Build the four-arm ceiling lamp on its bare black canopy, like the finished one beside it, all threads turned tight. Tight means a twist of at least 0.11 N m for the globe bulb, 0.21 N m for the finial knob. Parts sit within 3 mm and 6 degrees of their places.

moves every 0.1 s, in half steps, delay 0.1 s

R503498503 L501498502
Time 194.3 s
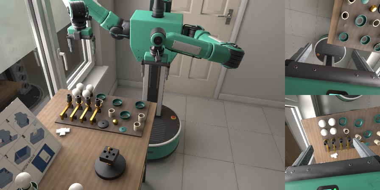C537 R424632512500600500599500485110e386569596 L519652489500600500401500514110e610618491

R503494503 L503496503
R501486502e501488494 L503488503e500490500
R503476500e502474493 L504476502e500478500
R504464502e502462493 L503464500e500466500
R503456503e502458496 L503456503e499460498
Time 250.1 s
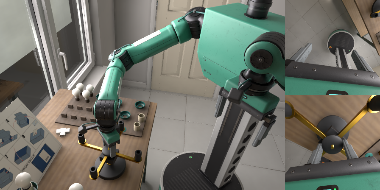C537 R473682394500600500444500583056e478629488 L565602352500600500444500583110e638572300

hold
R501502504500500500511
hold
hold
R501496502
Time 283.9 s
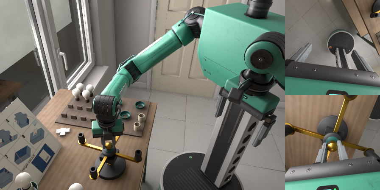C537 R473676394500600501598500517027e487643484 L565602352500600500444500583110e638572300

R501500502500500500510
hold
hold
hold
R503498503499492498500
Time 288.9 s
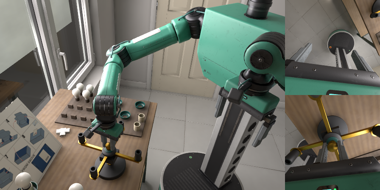C537 R473677394499600500414500550027e475624488 L565602352500600500444500583110e638572300

R503500503500610500500
R503502503500610500500e518532493
R503502503502612499500
R503504503502612499500
R503504503500610500500
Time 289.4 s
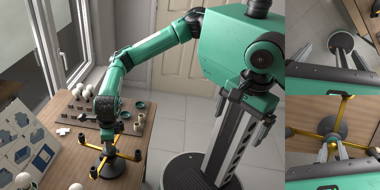C537 R473677394499600500497500600027e479631487 L565602352500600500444500583110e638572300

R503506503500612500500
R501506504500612500500
R501506504502612499500
R501504504502608499500
R501504504500582500500
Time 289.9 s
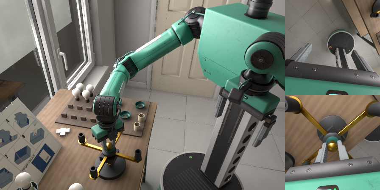C537 R473677394500600500583500556028e484639486 L565602352500600500444500583110e638572300

R503502503500550500500
R501502502500524500500
hold
hold
R503502503500514500500
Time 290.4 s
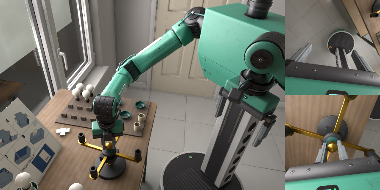C537 R473677394500600500598500517027e486642485 L565602352500600500444500583110e638572300

R503504503500528500500e512514493
R503504503500532500500e520522489
R503504503500528500500e536538481
hold
R503504503502506499500
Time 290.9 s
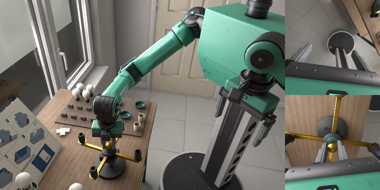C537 R473677394500600500600500498027e491647483 L565602352500600500444500583110e638572300

Re508506494
R503504503499502498500
hold
hold
R503504503500500500510
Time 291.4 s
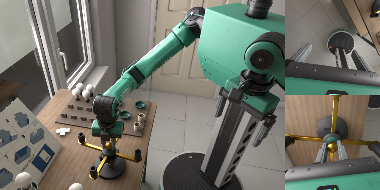C537 R473677394500600500600500495027e493649482 L565602352500600500444500583110e638572300

hold
hold
hold
R500494503
R500470503
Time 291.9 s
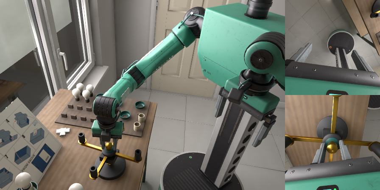C537 R473678394500600500600500495037e493649482 L565602352500600500444500583110e638572300

R501446507e493488488
R503436526500496500500e491490505
R506444552500492500535e483490532
R506458580499488498500e473488568
R511474602499486498500e472486595
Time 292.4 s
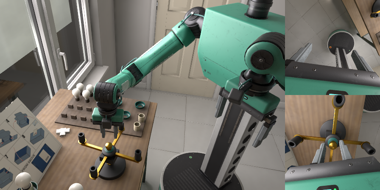C537 R473665401500600500600500499049e490647485 L565603351500600500444500583110e638572300

R517488613502486499500e479488607
R518500614502486499500e493494609
R516510611502486499500e497486616
R515518609502486499500e496472622
R516526608502486499500e506472621
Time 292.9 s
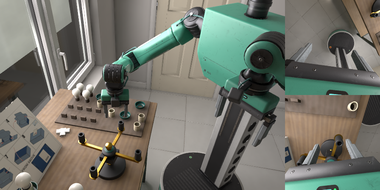C537 R477665429500600500599500511072e486644513 L565602352500600500444500583110e638572300

R515532607500486500500
R514540602500486500500
R513546601500486500500
R513554595502488499500
R512564588502488499500e542480590
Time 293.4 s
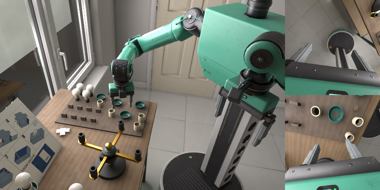C537 R480675456500600500597500524072e492637545 L565602352500600500444500583110e638572300

R511576574500490500500e543488571
R508584558500492500500
R505576535
R503560516
R501534504
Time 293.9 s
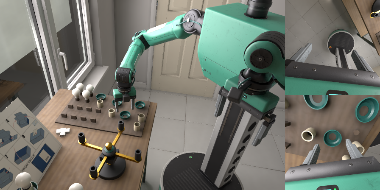C537 R482695471500600501595499530072e502634562 L565602352500600500444500583110e638572300

hold
hold
R503498500
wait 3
R502498499
hold
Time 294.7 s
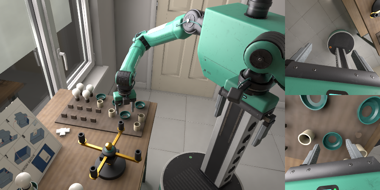C537 R482699471500600501595499530072e503635562 L565602352500600500444500583110e638572300

hold
hold
R501510504
R502522506
R502530506
R503528503
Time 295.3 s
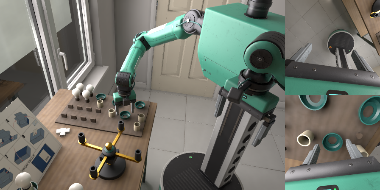C537 R482701471500600501595500530072e503636562 L565602352500600500444500583110e638572300

R503518500
R503508500
hold
hold
R500498500498498501482
